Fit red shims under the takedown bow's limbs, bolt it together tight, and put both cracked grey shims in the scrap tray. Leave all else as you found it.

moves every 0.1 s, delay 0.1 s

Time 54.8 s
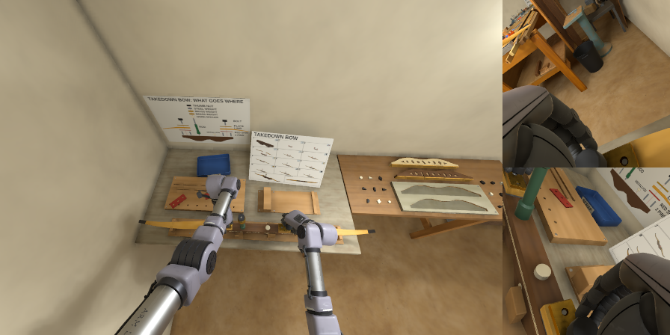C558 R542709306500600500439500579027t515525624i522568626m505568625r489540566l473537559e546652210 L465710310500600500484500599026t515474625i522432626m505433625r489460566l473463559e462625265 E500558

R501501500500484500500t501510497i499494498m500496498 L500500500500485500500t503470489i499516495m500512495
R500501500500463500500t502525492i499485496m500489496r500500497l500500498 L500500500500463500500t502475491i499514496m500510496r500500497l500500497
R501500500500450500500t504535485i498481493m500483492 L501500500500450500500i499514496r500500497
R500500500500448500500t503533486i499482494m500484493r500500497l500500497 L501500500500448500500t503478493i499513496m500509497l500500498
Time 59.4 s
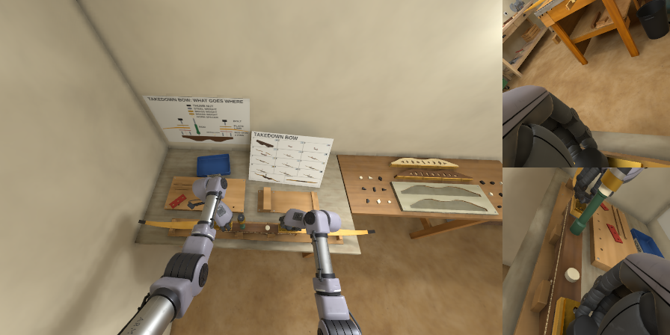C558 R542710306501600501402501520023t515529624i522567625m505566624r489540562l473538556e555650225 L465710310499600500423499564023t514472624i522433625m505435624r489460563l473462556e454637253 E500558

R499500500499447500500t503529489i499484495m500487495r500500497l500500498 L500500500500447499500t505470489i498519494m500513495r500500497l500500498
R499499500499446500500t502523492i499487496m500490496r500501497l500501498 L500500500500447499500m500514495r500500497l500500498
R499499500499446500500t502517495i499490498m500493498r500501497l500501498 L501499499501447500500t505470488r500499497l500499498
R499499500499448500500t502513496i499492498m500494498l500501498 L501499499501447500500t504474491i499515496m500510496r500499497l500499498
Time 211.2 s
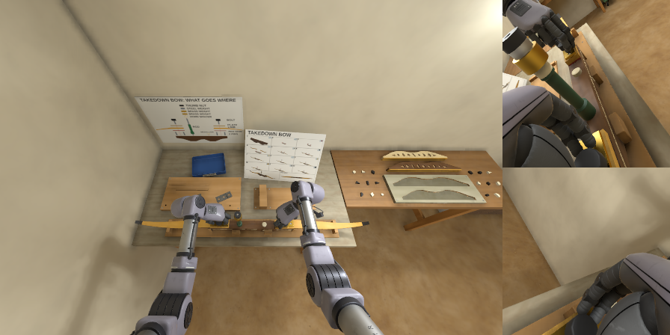C558 R540713309500600500425500434038t515520625i523574625m505573625r489540566l473537559e549638254 L462713309499600499405499468039t515480625i523427625m505427625r489460566l473462559e449651226 E500558

R499499500499446500500m500495500 L500500500501446499500
R500499499499465500500t500505499i500496500m500495500 L500500499501466499500t500495500i500505500m500504500
R500499500500490499500t500503500i500496500 L501499500501491500500t500496500i500504500m500504500
R499500501500521499500t500501500i500498500m500499500 L500500501501520501500t501492498m500503499
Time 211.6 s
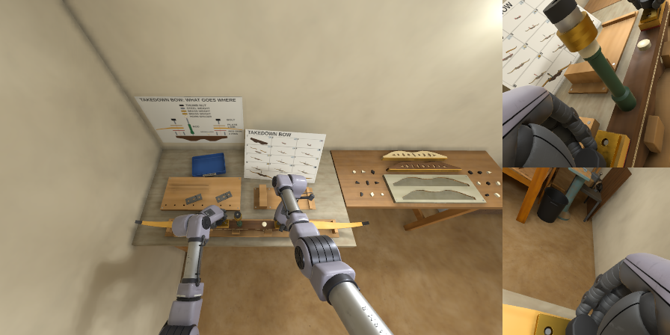C558 R540713309500600500466500406027t515526624i522569625m505567625r489540566l473537559e542628264 L462713309500600500432500427028t515475625i522432625m505432625r489460566l473462559e455653215 E500558

R500500500500544499500t501513497i500495499m500495498r500500499l500500499 L500500500500544501500t502476492i499511497m500509497r500500498l500500498
R500500500500554500500t503524492i499490497m500490496r500500497l500500497 L500500501500554500500t504464485i499517494m500515494r500500497
R500500500500555501500t504530489i499486496m500487495 L500500501500556499500t503465485i499518494m500515494r500500497l500500497
R500500500500557501500t504529489m500488495r500500497l500500497 L500499501500557499500t502467486m500515494r500500497
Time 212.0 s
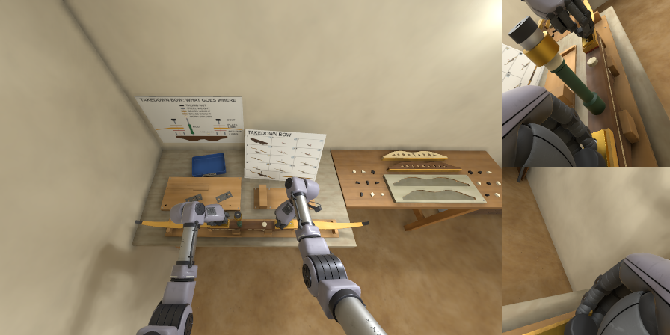C558 R540713309501600500412501452023t514528624i522568625m505565624r489540564l473537557e551641249 L462713308499600501401499490023t516472624i522433625m505434624r489460563l473462557e448649232 E500558

R499500499500556501500t504529489i499486496m500488495r500500497l500500498 L501499501499556500500t502470488i499516495m500513495r500500497l500500498
R499500499501558501500t504526491i499487497m500489496r500500497l500500498 L501499501499558500500t501474491i499513496m500511496r500500497l500500498
R498500500501557501500t504519495i499491498m500492498 L501499501499557500500t501482495i499509498m500507498
R498500500501556501500t501507498i500497499m500497499r500500501l500500501 L502499500500556500500t500494498i500503499m500503499r500500501l500500501
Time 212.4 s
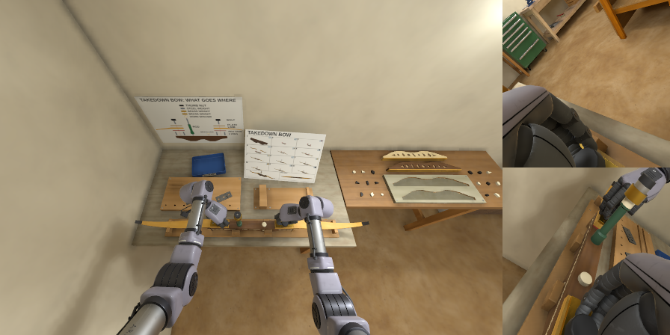C558 R540713309501600499405501531023t513527624i522567625m505565625r489540560l473537555e554651227 L462713309500600501424499565024t515472624i522433625m505433625r489460560l473462555e453637254 E500558

R498500500501554501500t500501500i500501500m500501500r500500502 L502499500500554500500t500500499i500500499m500500499r500500502
R498500500501533501500t500501500 L501499500499533500500t499500500i500499500m500499500
R499500500501510500500t501501500i500502500m500501500 L501499500499510501500t500499500
R499500501501480500500t502501500i500502500m500501500 L501500500500480501500t500499500i500499500m500499500
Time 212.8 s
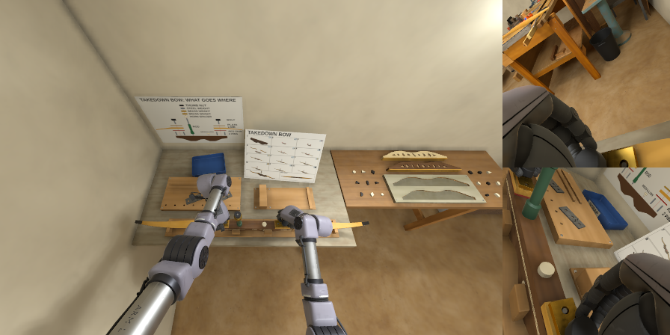C558 R540713309500600500431500572028t512525625i522568625m505566625r489540562l473537556e548653215 L462713309500600500464500593028t516475624i522431625m505432625r489460561l473462556e459627264 E500558

R499500500500456500500t502499499i500504500m500503500 L500500499500457500500t500501500i500497500m500497500
R499500501500446500500t502495499i501506500m500507500r500500501l500500501 L499500499500446500500t500507499i501493500m500493500r500500501l500500501
R500500501500444500500t501494499r500500503l500500502 L499500499500444500500t500507499i500495500r500500503l500500502
R500500500500443500500i500502500l500500503 L500501499500443499500t499504500i500498500m500498501r500500503l500500502
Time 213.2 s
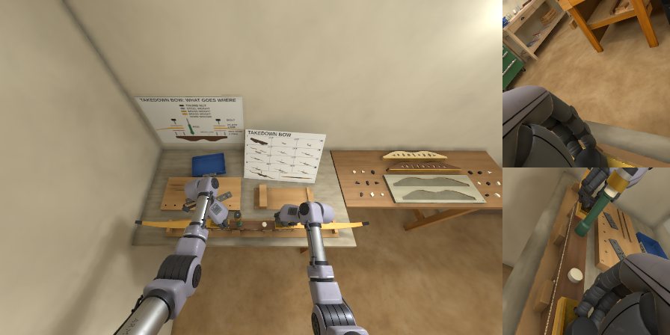C558 R540713309501600500400501509038t515520624i523575625m505572625r489540563l473537557e554649232 L462713309499600500412499547039t516480624i523426625m505426625r489460563l473462557e452641248 E500558

R500500500499444500500t500498500i500499500r500500502 L500500500500444499500r500500503l500500502
R500500500499443500500t500501500r500500501 L499500499500443499500
R500500500499443500500m500499500r500500501l500500501 L500500499501443499500t500498500i500501500m500501500l500500501
R500499499499443499500t500505500i500497500m500496500 L500501499501443499500t500495500i500504500m500505500r500500501
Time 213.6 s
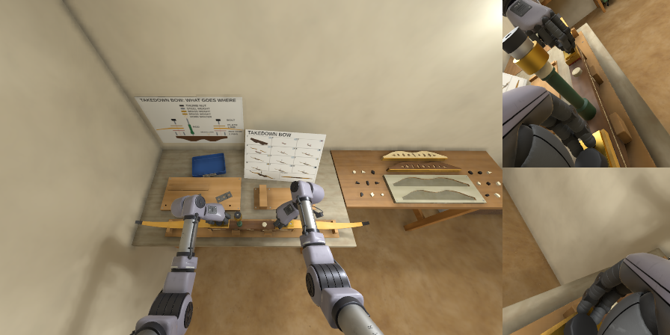C558 R540713309500600501426500433039t515519624i523574625m505573625r489540565l473537559e549637254 L462713309499600499406499467039t515481624i523426625m505427625r489460566l473462559e449651226 E500558

R500499499499447499500t500504501i500496501 L500500500501447499500i500505500m500505500
R499499500499466499500t500504501m500496501 L500500500501467500500t500496500i500504500m500505500
Rt500504500i500495500m500496500 L500500500501488500500t500497500i500504500m500504500
R500499500t500505500i500495499m500496500 Lt500497500i500504500
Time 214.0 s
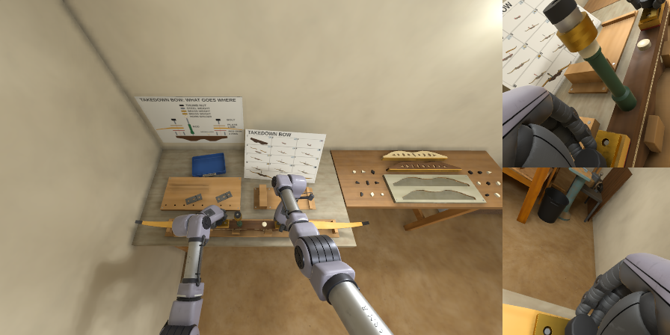C558 R540713309500600500467500406029t515524625i522570626m505568625r489540566l473537560e542627265 L462713309500600500433500426029t515476624i522431625m505433626r489460566l473462559e455653214 E500558

R500500500500504500500t500505499i500495499m500498499 L500500500500503500500t500496500
R500500500500523500500t501517495i499490497m500493497r500501498l500500498 L501501500500523501500t501485496i499507498m500508497r500500499l500500499
R500500501500544500500t503529489i499485495m500488494r500500497 L500501500500544501500t503469489i499515495m500516493r500500497l500500497
R500500500500554500500t504530489i499483495m500487495r500500497l500500497 L499500500500554500500t504464485i499517494m500518492
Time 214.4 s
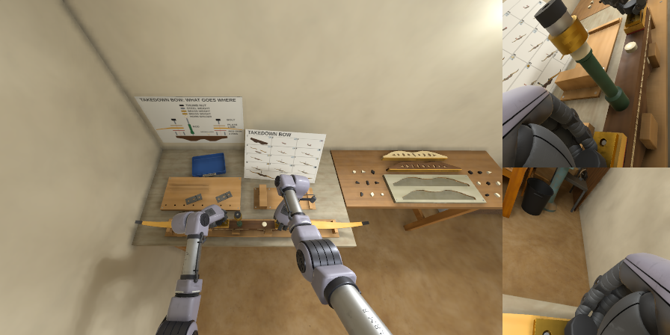C558 R540713309501600500438500421023t514528624i522567625m505565624r489540564l473537558e546634259 L462713309499600500413499451024t515473624i522434625m505435625r489460565l473462558e451652221 E500558

R500500500500555500500i499483495r500500497 L500500500500556499500t503469488i499515495m500516493r500500497l500500498
R500500500501556500500r500500497l500500498 L500500501500556499500t503471489r500500497l500500498
R500500500501556501500t504525491i499486496m500490496r500500497l500500498 L500500501499556500500t502474491i499513496m500514495r500500497l500500498
R499500499501557501500t504520494i499488497m500493498r500501497l500500498 L500500500499557500500t501479493i499510497m500511496r500500497l500500498
